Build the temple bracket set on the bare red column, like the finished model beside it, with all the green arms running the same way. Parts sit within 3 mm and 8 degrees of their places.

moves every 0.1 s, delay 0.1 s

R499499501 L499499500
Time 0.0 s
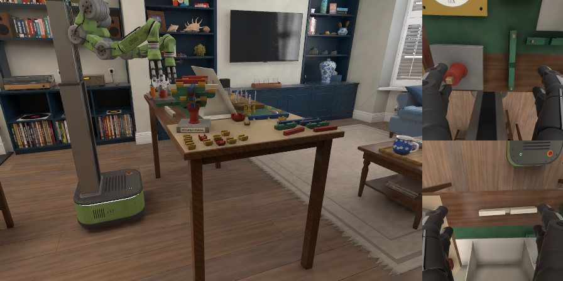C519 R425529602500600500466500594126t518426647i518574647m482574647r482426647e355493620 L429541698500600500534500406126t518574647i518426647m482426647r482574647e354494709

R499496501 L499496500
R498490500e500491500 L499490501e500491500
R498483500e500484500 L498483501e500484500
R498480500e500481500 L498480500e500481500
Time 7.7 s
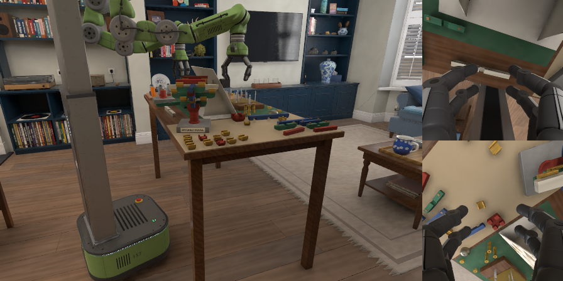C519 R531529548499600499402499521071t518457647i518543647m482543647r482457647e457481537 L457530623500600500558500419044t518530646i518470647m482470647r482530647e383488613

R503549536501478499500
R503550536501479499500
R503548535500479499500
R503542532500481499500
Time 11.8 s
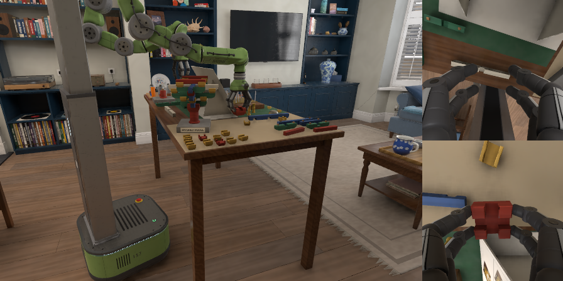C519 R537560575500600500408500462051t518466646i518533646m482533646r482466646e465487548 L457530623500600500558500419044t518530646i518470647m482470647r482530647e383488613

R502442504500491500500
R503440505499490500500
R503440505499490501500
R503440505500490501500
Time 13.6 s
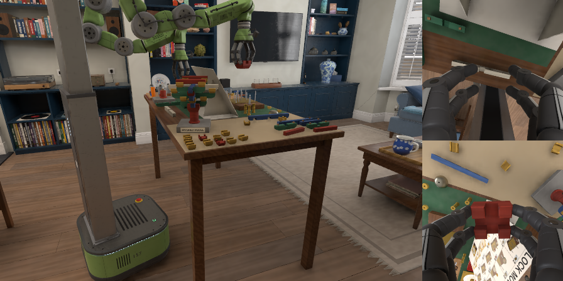C519 R541508582500600500424500435051t518466646i518533646m482533646r482466646e470460557 L456530625500600500560500420044t518530646i518470647m482470647r482530647e381488616

R496498506 B508530552
B510536562
B511540568
B510540570
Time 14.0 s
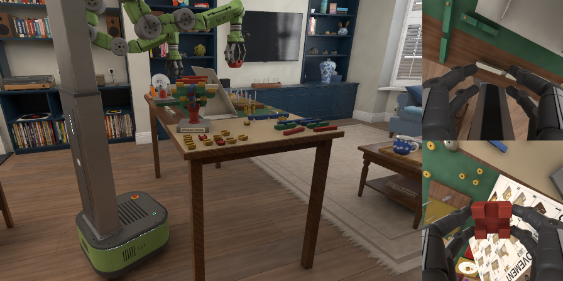C519 R529508624500600500436500423051t518466646i518533646m482533646r482466646e462460589 L438530652500600500572500431044t518530646i518470647m482470647r482530647e364488631

B510539568
B509535561
B507529551
B505521538
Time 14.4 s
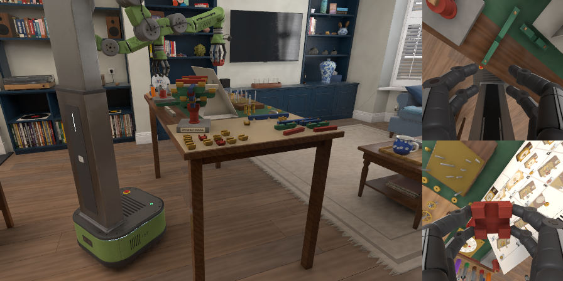C519 R506508669500600500452500412051t518466646i518533646m482533646r482466646e449460619 L412530679500600500584499446044t518530646i518470647m482470647r482530647e345488643

B504512523
hold
hold
hold
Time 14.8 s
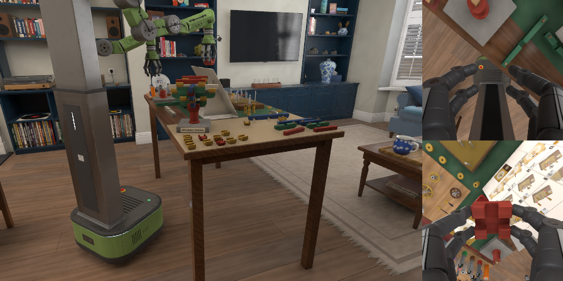C519 R498507681501600500457500410051t518466646i518533646m482533646r482466646e446460626 L403530686501600500587499451044t518530646i518470647m482470647r482530647e341488645

hold
R497498500
hold
hold
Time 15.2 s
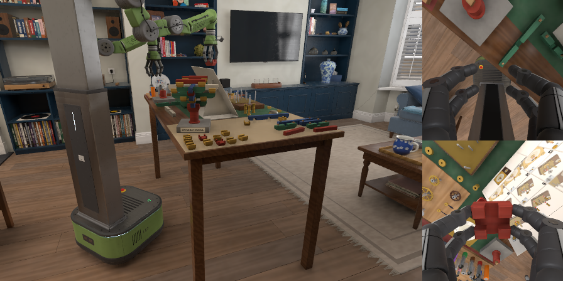C519 R499508680500600500457500410051t518466646i518533646m482533646r482466646e446460626 L404530685500600500587500451044t518530646i518470647m482470647r482530647e341488645

hold
hold
hold
R490500507500498500500 L494495507500498500500
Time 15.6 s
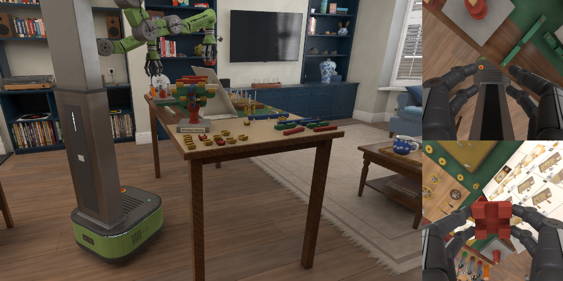C519 R499508681500600500457500410051t518466646i518533646m482533646r482466646e446460626 L404530686500600500587500451044t518530646i518470647m482470647r482530647e341488645

R478500518500495500500 L487490518500495500500
R466502528500492500500 L479485529500492500500
R457504534500490500500 L474481537500490500500
R450509533500489500500 L472478541500489500500
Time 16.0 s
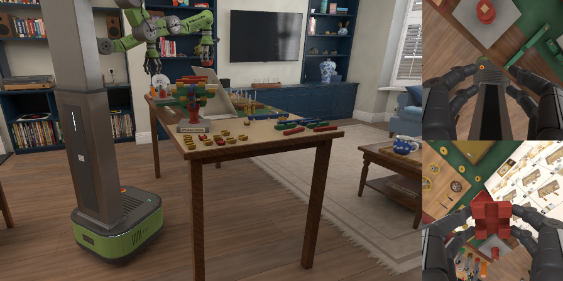C519 R489509690500600500465500406051t518466646i518533646m482533646r482466646e441461631 L398525695500600500591500459044t518530646i518470647m482470647r482530647e340484650

R447512528501489500500 L471477542500489500500
R445518520501488500500 L471477542501489500500
R445521514501487500500 L472477541501488500500
R445524510500488500500 L472477541501488501500
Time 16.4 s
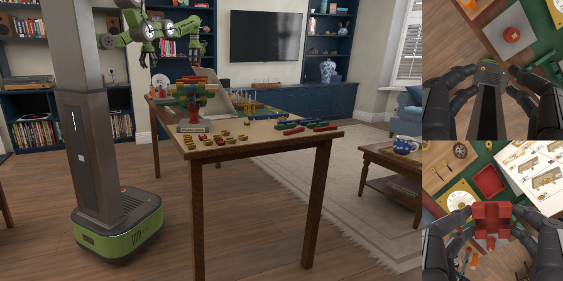C519 R467516702500600500482500402051t518466646i518533646m482533646r482466646e430467634 L387516714501600500597499475044t518530646i518470647m482470647r482530647e340476659

R445525508500488501500 L471476542500488501500
R444526508500487501500 L471476542500488500500
R445525509500488500500 L471476541501489500500e497476529
R444525509500488500500 L471475541501489500500
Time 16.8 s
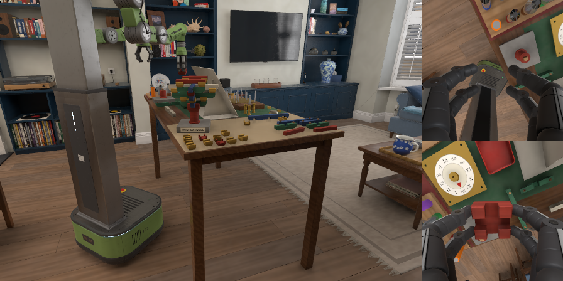C519 R443527708500600500501500400051t518466646i518533646m482533646r482466646e419474634 L376506733500600499600500493044t518530646i518470647m482470647r482530647e340466671

R445525508501488501500 L470474539501488500500
R445525507501487501500 L470475538501488501500
R447524507501488501500 L472474536501489501500
R453521506500489500500 L476477531501490500500
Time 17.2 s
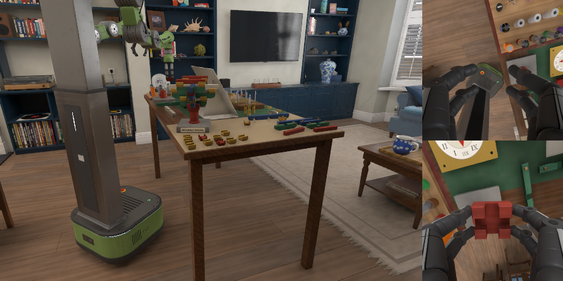C519 R422537712500600500518500402051t518466646i518533646m482533646r482466646e412478635 L365497749500600499600500508044t518530646i518470647m482470647r482530647e338458681

R460518505500491500500 L480482526501492500500
R470513503501493501500 L485486519501494500500
R481508501501496501500 L490490512501496500500
R491503500501498501500 L496495504
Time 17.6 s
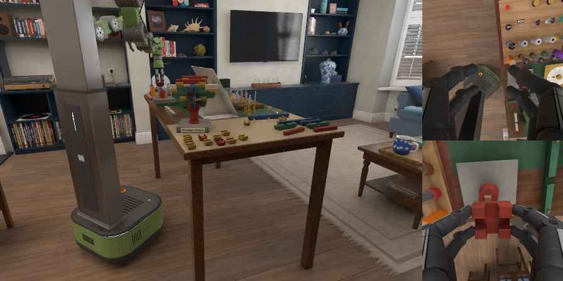C519 R403546716500600500532500405051t518466646i518533646m482533646r482466646e404481638 L356489763500600499598500521044t518530646i518470647m482470647r482530647e336449693

L500497499
hold
hold
hold
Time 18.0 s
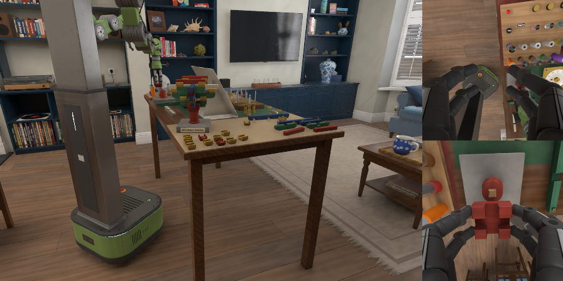C519 R402546716500600500533501406051t518466646i518533646m482533646r482466646e403481638 L355488764500600500598500522044t518530646i518470647m482470647r482530647e335449693

hold
R501499498
R502499497 L501499497
hold
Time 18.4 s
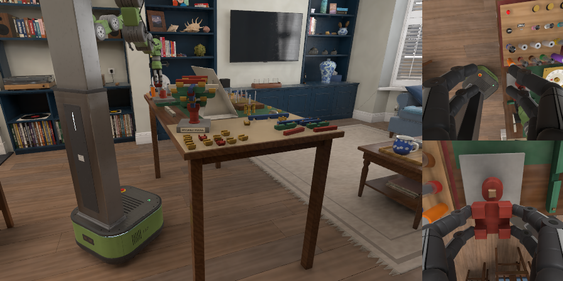C519 R402546716500600500533500406051t518466646i518533646m482533646r482466646e403481638 L355488764500600500598500522044t518530646i518470647m482470647r482530647e335449693

hold
hold
hold
R507501502
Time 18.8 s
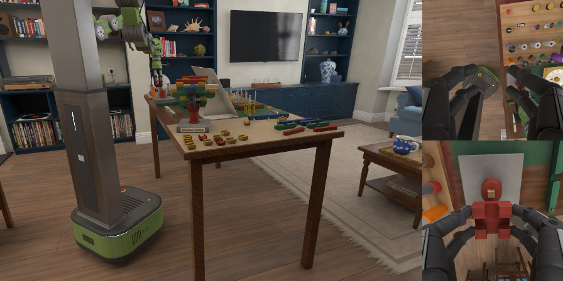C519 R402546716500600500533501406051t518466646i518533646m482533646r482466646e404481638 L355488764500600500598500522044t518530646i518470647m482470647r482530647e336449693

R514503504
R516505504500500499500 L501499498
R514505503
R509505502
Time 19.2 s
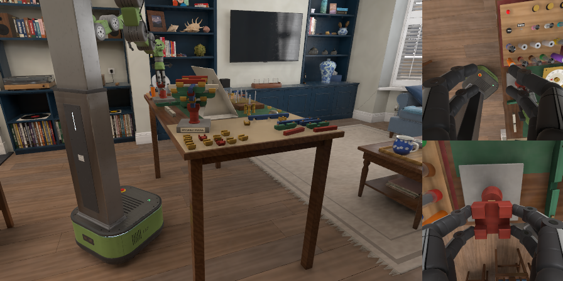C519 R408549718500600500533500406051t518466646i518533646m482533646r482466646e406480640 L355488764500600500598500522044t518530646i518470647m482470647r482530647e336449693

R505505501500500500500
R503506499
R502506499
R501505498
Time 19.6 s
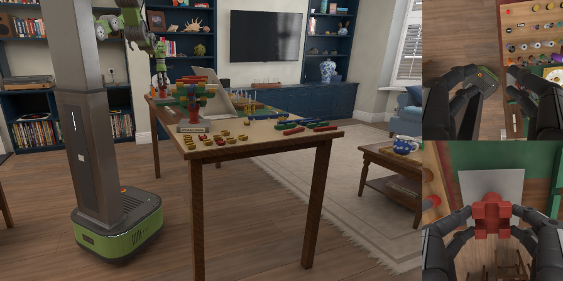C519 R410552719500600500533500406051t518466646i518533646m482533646r482466646e407481642 L355488764500600500598500522044t518530646i518470647m482470647r482530647e336449693

R501504498
hold
R501500498
hold
